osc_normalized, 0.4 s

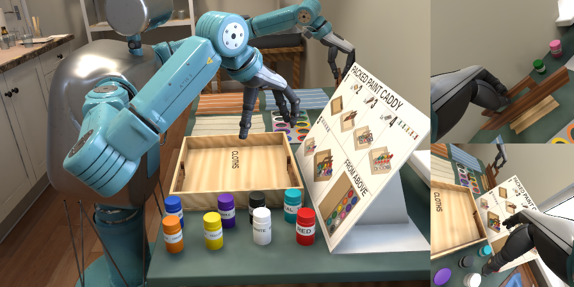R 483 -364 223, 0 0 -100, 82 57 0, 96, tips 15 -12 123, 21 106 124, 4 106 125. L 758 131 175, 1 0 -100, -99 16 -1, 2, tips 15 -37 124, 21 -53 126, 5 -55 126. Base. Camera 425 -1063 518, -6 90 -42, 100 4 -7

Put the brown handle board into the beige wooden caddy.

[0.000, 0.000, 0.000, 0.000, 0.000, 0.000, -1.00, 0.000, 0.000, 0.000, 0.000, 0.000, 0.000, 0.000, 0.000, 0.000, -0.386, -0.062, 0.056, 0.003, 0.005, -0.268, 1.00, 0.000, 0.000, 0.000, 0.000, 0.000, 0.000, 0.000, 0.000, 0.000, 0.000, 0.000, 0.000]
